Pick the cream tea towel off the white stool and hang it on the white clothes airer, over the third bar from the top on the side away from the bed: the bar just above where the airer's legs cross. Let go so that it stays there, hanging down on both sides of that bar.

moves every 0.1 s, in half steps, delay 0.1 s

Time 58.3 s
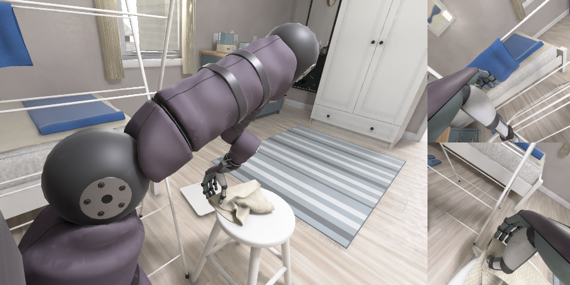C526 R510637412501597475428517567041t515514639i521570641m504570641r487571636l473573621e533506354 L372505379500600500567500425115t515524637i521391641m504391640r487390636l472389618e410458268

R500510498t500499501
R498510500
R499510498
R499510498
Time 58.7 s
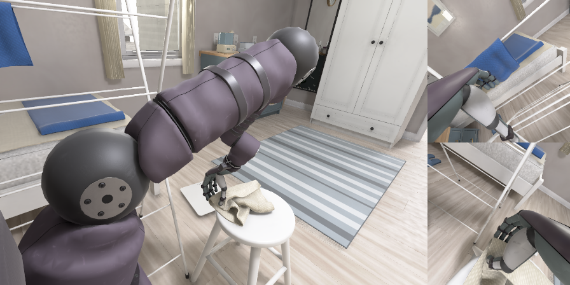C526 R510639412501597475428517567042t515513640i521570641m504570641r487571636l473573621e534508355 L372505379500600500567500425115t515524637i521391641m504391640r487390636l472389618e410458268

R500512498
R500496498
Rt500501500
hold
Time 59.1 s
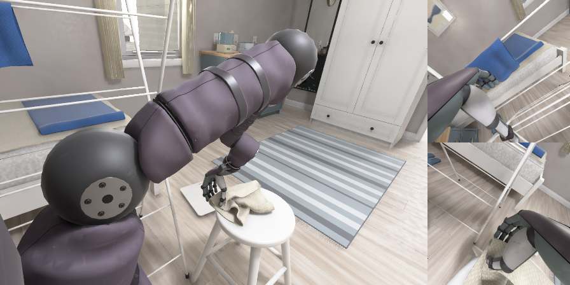C526 R510639412501597475428518567043t515513640i521570641m504570641r487571636l473573621e534508355 L372505379500600500567500425115t515524637i521391641m504391640r487390636l472389618e410458268

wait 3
Rt500500499
R499500498
R499502498t500505500i500495500m500494500r500495500l500495500
hold
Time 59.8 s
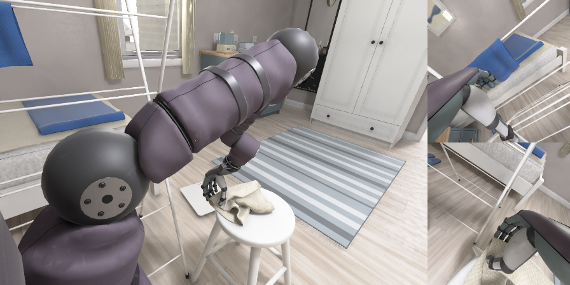C526 R510639411501597475428518567042t515513639i521570641m504570641r487571636l473573621e534508355 L372505379500600500567500425115t515524637i521391641m504391640r487390636l472389618e410458268

Ri500495500m500494500r500495500l500495500
Rt500505500i500495500m500494500r500495500l500495500
Ri500495500m500494500r500495500l500494500
Rt500505500i500495500m500494500r500495500l500494500
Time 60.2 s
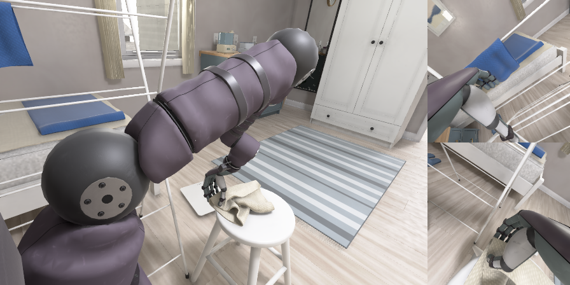C526 R510639411501597475428518567032t515516640i521563641m504562641r487564636l473566621e534508355 L372505379500600500567500425115t515524637i521391641m504391640r487390636l472389618e410458268

Rt500506500i500495500m500494500r500495500l500494500
R500502498i500495500m500494500r500495500l500494500
Rt500507499i500495500m500494499r500495500l500494500
Rt500502499i500494500m500493499r500495500l500494500
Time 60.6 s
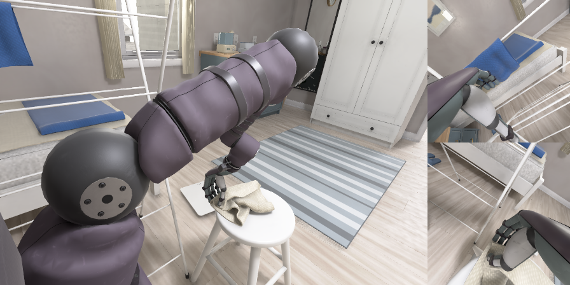C526 R510639411501597475428518567024t515518640i521557641m504556641r487558636l473558621e534508355 L372505379500600500567500425115t515524637i521391641m504391640r487390636l472389618e410458268

Ri500494500m500493499r500495500l500494500
Ri500494499r500495500l500494500
R500500498i500494499m500493499r500495500l500494499
Ri500494500m500494499r500495500l500494499
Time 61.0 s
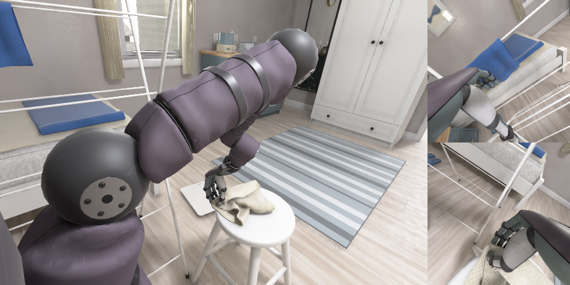C526 R510639411501597475428518567018t516517640i521550641m504550641r487552636l473551621e534508355 L372505379500600500567500425115t515524637i521391641m504391640r487390636l472389618e410458268

R500502498m500494499r500495500l500495500
Ri500495500m500494499r500495500
Rt499507499i500498499m500499499r500494500
R500500498t499515498i499495497m501497498
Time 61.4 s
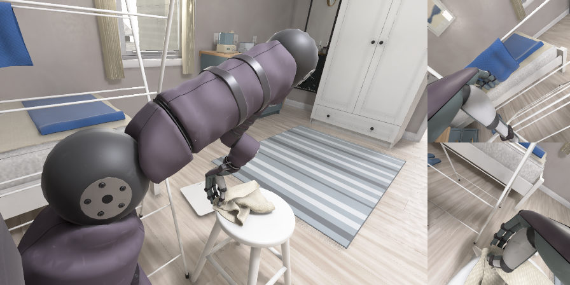C526 R510639411501597475428518567012t517517640i521544641m503544641r487546636l473545621e534508355 L372505379500600500567500425115t515524637i521391641m504391640r487390636l472389618e410458268

Rt500523496i498492496m501496498
Rt500523495i498491496m501494498
R499502498t500521495m500494498
Ri499490496m500494498
Rt500521495
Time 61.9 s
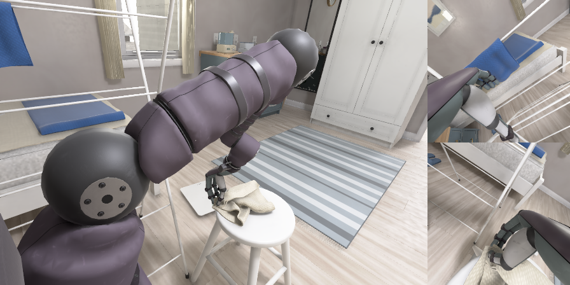C526 R510639411501597475428518567004t517524639i520542640m504543640r487543636l473545621e534508355 L372505379500600500567500425115t515524637i521391641m504391640r487390636l472389618e410458268

Rm501494497
Rt500522494i499490495
hold
Rm500494497
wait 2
R498486500t500523494
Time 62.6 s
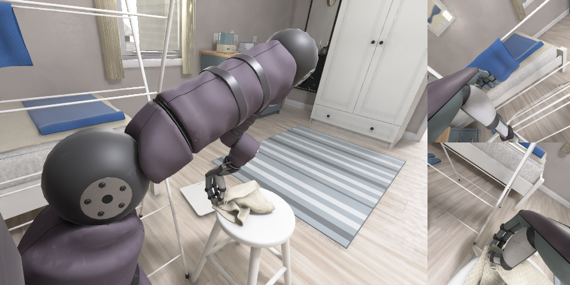C526 R510639411501597475428518567004t517523640i521541640m504542640r487542636l473545621e534508355 L372505379500600500567500425115t515524637i521391641m504391640r487390636l472389618e410458268

R498470500
R498452501
R500436502
R503418503501502502500
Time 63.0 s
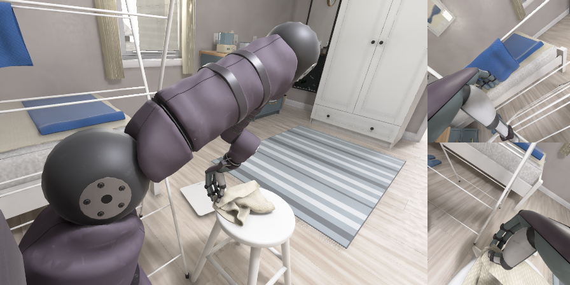C526 R510635412501597475428518567003t517524640i522542640m504542640r487542636l473545621e534506354 L372505379500600500567500425115t515524637i521391641m504391640r487390636l472389618e410458268

R508404502503504505500
R516392500504504509500
R521384499504504511500e494444447
R525380500506504512500
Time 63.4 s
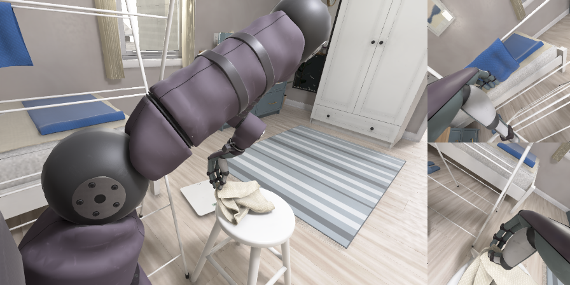C526 R511619412497597477429514569003t517524640i522542640m504542640r487542636l473545621e533497348 L372505379500600500567500425115t515524637i521391641m504391640r487390636l472389618e410458268

R527378500506506512500
R531380497506506512500
R538380495506504510500
R545380490504504509500e480452454
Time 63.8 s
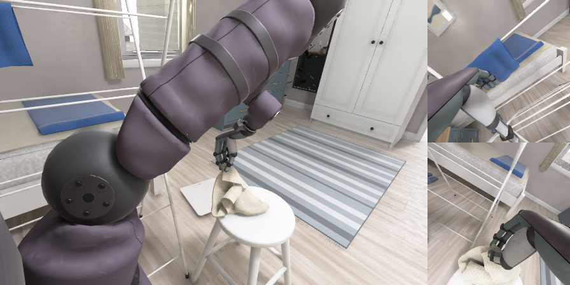C526 R516600412491598481430508571003t517524640i522542640m504543640r487542636l473545621e531488338 L372505379500600500567500425115t515524637i521391641m504391640r487390636l472389618e410458268

R550382487504504507500e475454457
R555382484504504507500e474458461
R556384482506504508500e476462463
R556384482506504508500
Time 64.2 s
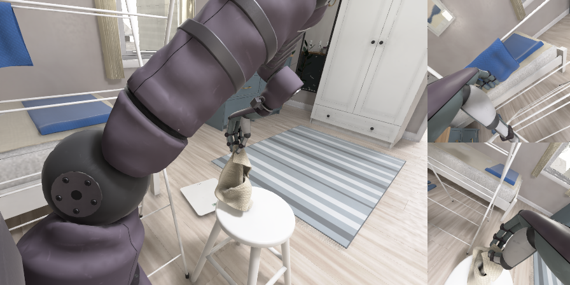C526 R524581411487598484431503573003t517524640i522543640m504543641r487542636l473545621e527480331 L372505379500600500567500425115t515524637i521391641m504391640r487390636l472389618e410458268

R555386484507504506500
R549398485505504505500
R540414487
R525444489501502502500
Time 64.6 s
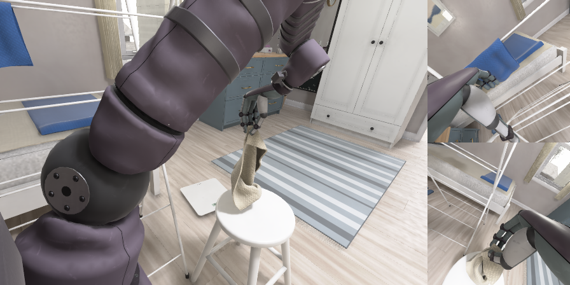C526 R532563409483598488433498574003t517525640i522543641m504543641r487542636l473545621e523474325 L372505379500600500567500425115t515524637i521391641m504391640r487390636l472389618e410458268

hold
hold
hold
hold
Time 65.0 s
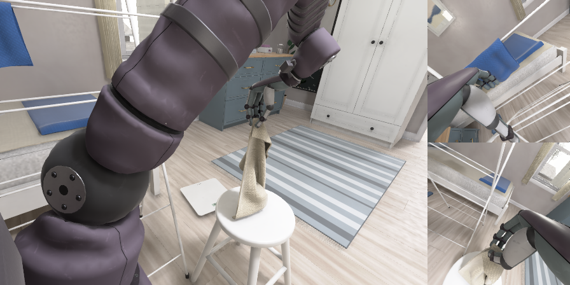C526 R534558408482598489434497575003t517525640i522543641m504543641r487542636l473545621e522473324 L372505379500600500567500425115t515524637i521391641m504391640r487390636l472389618e410458268

hold
hold
hold
hold
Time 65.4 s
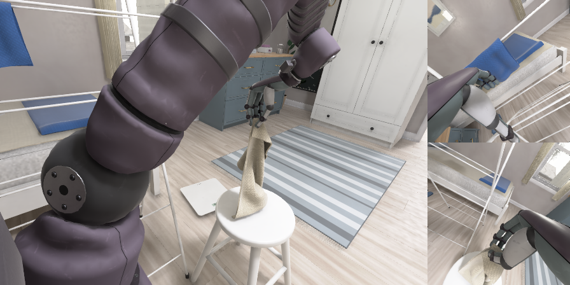C526 R534558408482598488434497575003t517525640i522543641m504543641r487542636l473545621e522473324 L372505379500600500567500425115t515524637i521391641m504391640r487390636l472389618e410458268

hold
hold
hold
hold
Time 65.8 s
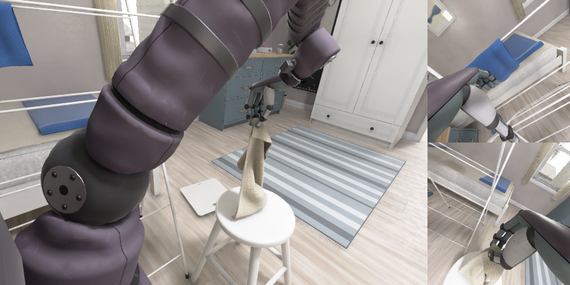C526 R534558408482598488434497575003t517525640i522543641m504543641r487542636l473545621e522473324 L372505379500600500567500425115t515524637i521391641m504391640r487390636l472389618e410458268

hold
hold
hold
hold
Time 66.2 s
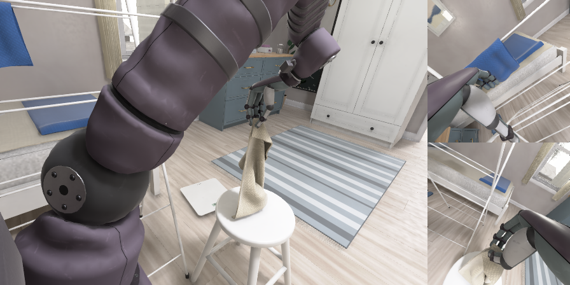C526 R534558408482598488434497575003t517525640i522543641m504543641r487542636l473545621e522473324 L372505379500600500567500425115t515524637i521391641m504391640r487390636l472389618e410458268

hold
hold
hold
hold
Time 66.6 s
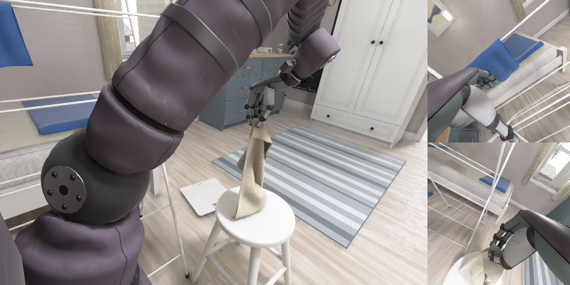C526 R534558408482598488434497575003t517525640i522543641m504543641r487542636l473545621e522473324 L372505379500600500567500425115t515524637i521391641m504391640r487390636l472389618e410458268

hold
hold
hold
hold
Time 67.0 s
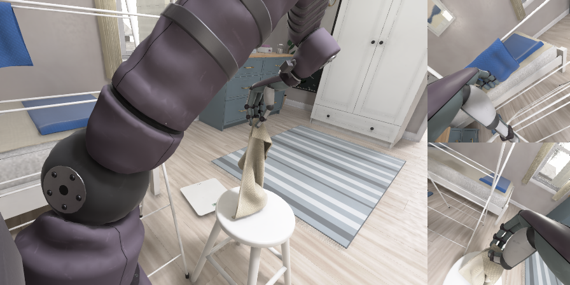C526 R534558408482598488434497575003t517525640i522543641m504543641r487542636l473545621e522473324 L372505379500600500567500425115t515524637i521391641m504391640r487390636l472389618e410458268

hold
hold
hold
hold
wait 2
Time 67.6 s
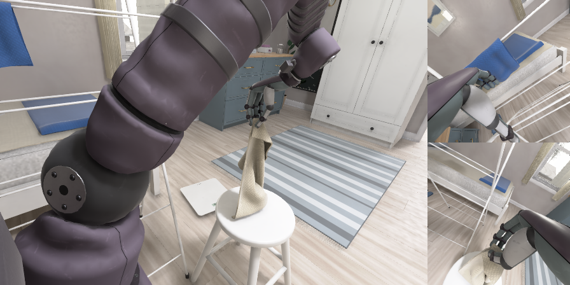C526 R534558408482598488434497575003t517525640i522543641m504543641r487542636l473545621e522473324 L372505379500600500567500425115t515524637i521391641m504391640r487390636l472389618e410458268

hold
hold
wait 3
R515480489
R532462479
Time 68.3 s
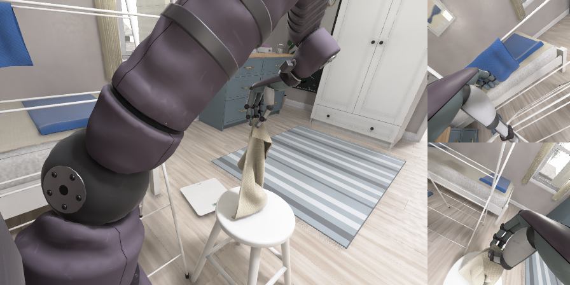C526 R534558408482598488434497575003t517525640i522543641m504543641r487542636l473545621e522473324 L372505379500600500567500425115t515524637i521391641m504391640r487390636l472389618e410458268

R551438465e494494488
R564424455e495494486
R574414449e500498484
R579412445e510504482
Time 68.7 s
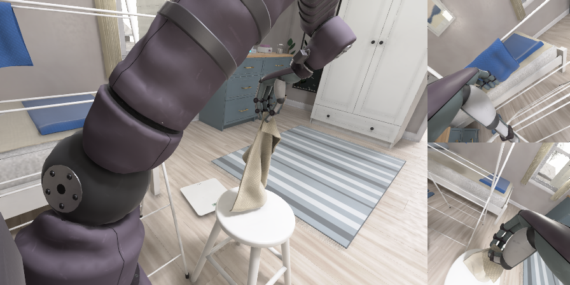C526 R541550404482598489434497575003t517525640i522543641m504543641r487542636l473545621e521472322 L372505379500600500567500425115t515524637i521391641m504391640r487390636l472389618e410458268

R582422439e519510480
R583436433e527516480
R585458426e532522477
R587478420e538528476
